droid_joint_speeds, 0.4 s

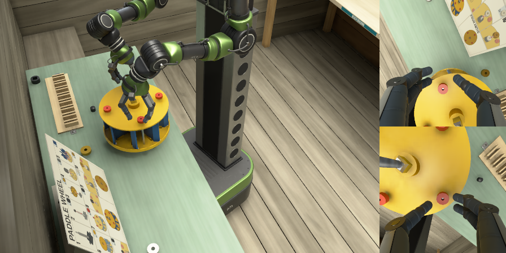R joints -21 -6 109 41 -106 90, 365 -39 216, 1 0 -100, 51 -86 0, 39, tips 0 -29 146, 12 28 147, -12 28 147. L joints -5 -12 118 18 -70 131, 461 183 244, 16 18 -97, 67 -74 -3, 39, tips 0 29 145, 12 -28 147, -12 -28 147. Torso joints 816. Base. Camera 978 1082 1230, -45 -54 -71, -77 64 -1

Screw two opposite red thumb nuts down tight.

[0.00, 0.00, 0.00, 0.00, 0.00, 0.00, 0.69, 0.000, 0.000, 0.000, 0.000, 0.000, 0.000, 0.000, 0.000, 0.000, -0.04, -0.03, -0.08, 0.03, 0.10, 0.47, 0.69, 0.000, 0.000, 0.000, 0.000, 0.000, 0.000, 0.000, 0.000, 0.000, 0.000, 0.000, 0.000, 0.000]
